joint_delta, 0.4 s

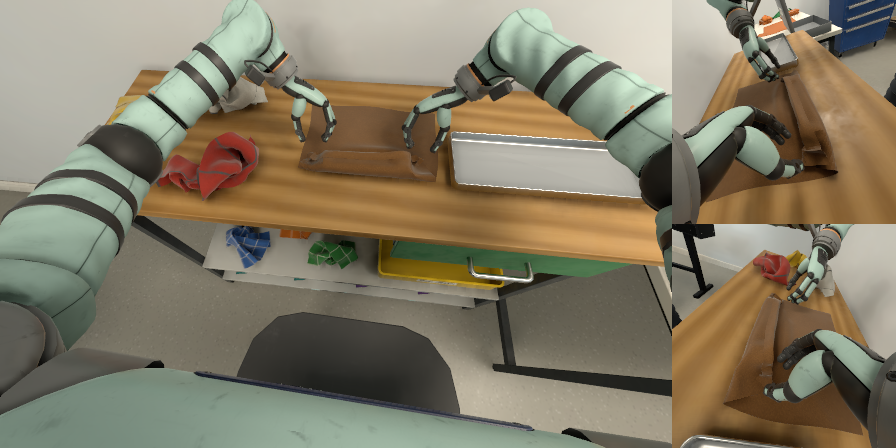R joints 79 42 -63 63 143 -92 -6, 546 -104 894, -45 1 -89, 27 95 -13, 34, tips 12 16 105, 18 63 105, 3 62 106. L joints 67 37 -39 66 132 -108 5, 542 122 896, -44 -2 -90, -29 95 12, 33, tips 12 -17 104, 18 -62 105, 4 -62 105. Torso joints 213. Base. Head 8 55. Camera 148 10 1313, 43 8 -90, 14 -99 -2

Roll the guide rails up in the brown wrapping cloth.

R504563492636398600575506t500497500i500502500m500504500 L481544504627412571572507t500504500i500497500m500497500 B500500500 E501500
